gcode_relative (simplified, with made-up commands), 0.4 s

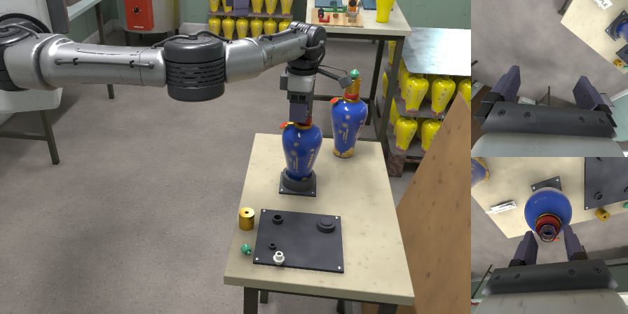R 634 -241 213, 0 -1 -100, -44 -90 0, 47. L 557 89 379, 0 0 -100, 0 -100 0, 94. Camera 258 -1183 724, 19 82 -54, 97 -23 0

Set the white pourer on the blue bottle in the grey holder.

T1 G91 G1 X-22.6 Y-48.7 Z20.5 A0.0 B-0.2 C-5.2 S32.3
